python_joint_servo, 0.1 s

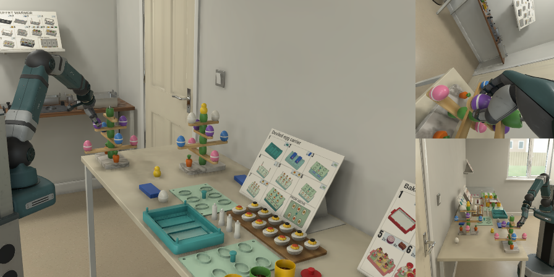R joints -22 29 89 18 -38, 677 242 205, 33 -26 -91, 62 78 0, 33, tips 15 22 124, 22 69 126, 5 69 125. Torso joints 576. Base. Camera -874 -1319 745, 82 50 -27, 53 -85 3
arm.servo_j([-0.388, 0.511, 1.559, 0.312, -0.658])
arm.gripper.move(0.033)
arm.move_thumb(0.015, 0.022, 0.124)
arm.move_index(0.022, 0.069, 0.126)
arm.move_middle(0.005, 0.069, 0.125)
torso.move(0.576)
base.move(0.000, 0.000, 0.000)

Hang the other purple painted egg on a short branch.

arm.servo_j([-0.388, 0.511, 1.559, 0.313, -0.657])
arm.gripper.move(0.018)
arm.move_thumb(0.017, 0.033, 0.122)
arm.move_index(0.021, 0.060, 0.124)
arm.move_middle(0.004, 0.066, 0.124)
